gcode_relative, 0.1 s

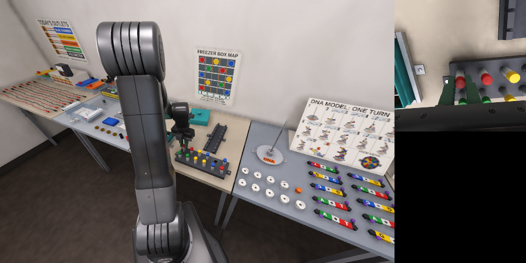R 420 -201 863, 0 0 -100, -76 -65 0, 17. Base. Camera -93 -37 1443, 67 -32 -67, -43 -90 0

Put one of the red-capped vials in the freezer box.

G91 G1 X-0.1 Y-0.5 Z13.9 A0.0 B0.0 C0.0 S13.1
